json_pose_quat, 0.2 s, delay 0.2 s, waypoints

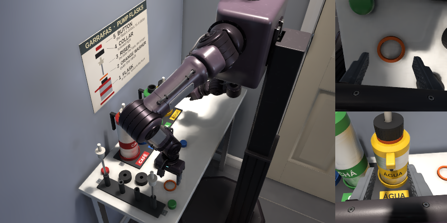R 339 -115 169, 87 2 -48, 2 -100 0, 50. L 185 297 58, 0 0 -100, 100 -2 0, 69. Base. Camera -156 964 1111, 35 -66 -67, -89 -47 0
{"right": {"position": [0.339, -0.115, 0.169], "rotation": [0.005, -0.861, -0.010, -0.508], "gripper": 0.050}, "left": {"position": [0.185, 0.297, 0.058], "rotation": [0.000, -0.715, -0.699, 0.000], "gripper": 0.069}, "base": [0.000, 0.000, 0.000]}

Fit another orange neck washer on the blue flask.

{"right": {"position": [0.340, -0.115, 0.169], "rotation": [0.007, -0.862, -0.012, -0.508]}, "left": {"position": [0.186, 0.296, 0.030]}, "base": [0.000, 0.001, 0.000]}
